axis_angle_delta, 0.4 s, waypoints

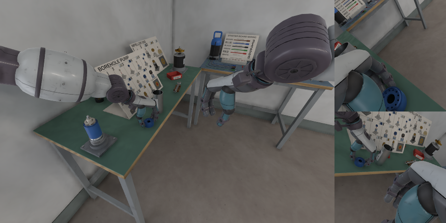R 615 -121 211, -1 1 -100, 91 42 0, 34, tips 21 31 153, 34 85 155, 9 85 154. L 790 143 25, 1 -1 -100, -77 64 -1, 44, tips 21 -25 153, 34 -90 155, 9 -88 154. Base. Camera 252 6 494, 80 6 -60, 7 -100 0

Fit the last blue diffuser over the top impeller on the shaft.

right position: 0.0 0.0 0.0; thumb: 0.0 0.0 0.0; index: 0.0 0.0 0.0
left position: -0.8 1.1 4.9; rotation: 0.01 0.02 1.00 3.0; gripper: 2.8; thumb: 0.2 -2.2 -0.4; index: -0.1 1.2 -0.2; middle: 0.0 0.9 -0.3
base: 0.0 0.0 0.0
